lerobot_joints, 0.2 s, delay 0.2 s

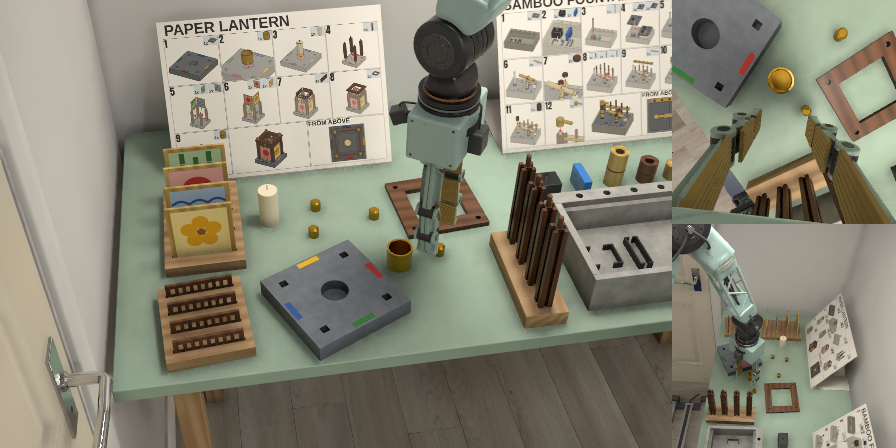R joints 46 35 125 0 21 -9, 456 -439 102, 0 0 -100, -59 -81 0, 69. Torso joints 147. Base. Camera 774 563 1019, -11 -74 -66, -99 16 -1
{"j1.pos": 45.8, "j2.pos": 34.6, "j3.pos": 124.8, "j4.pos": -0.2, "j5.pos": 20.8, "j6.pos": -9.3, "grip.pos": 39, "t1.pos": 146.7, "forward.pos": 0.0, "left.pos": 0.0, "turn_left.pos": 0.0}

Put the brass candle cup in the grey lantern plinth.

{"j1.pos": 44.8, "j2.pos": 36.2, "j3.pos": 120.9, "j4.pos": 0.2, "j5.pos": 23.1, "j6.pos": -28.8, "grip.pos": 39, "t1.pos": 146.7, "forward.pos": -0.1, "left.pos": 0.0, "turn_left.pos": 0.0}
